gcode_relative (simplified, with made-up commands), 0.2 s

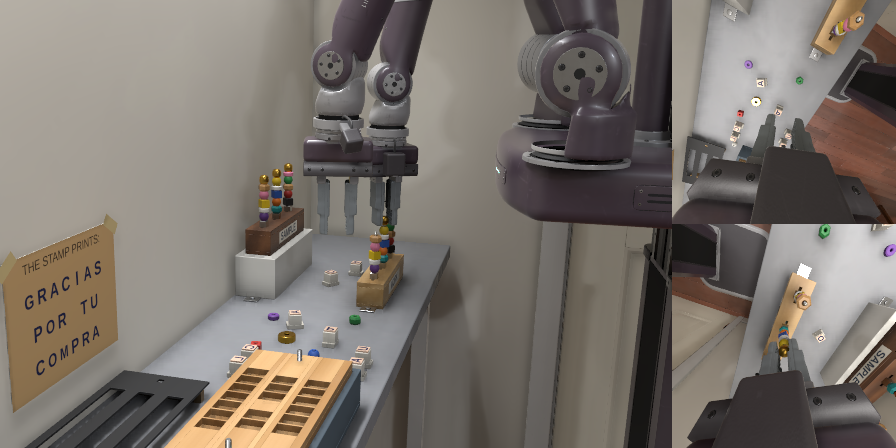R 329 -89 130, 0 0 -100, 89 46 0, 15. L 373 126 164, 0 -1 -100, -98 -19 1, 26. Base. Camera 183 1201 424, 17 -96 -23, -98 -18 2

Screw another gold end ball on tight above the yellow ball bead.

T1 G91 G1 X-0.2 Y0.3 Z-0.1 A-0.4 B-0.1 C-25.2 S10.5
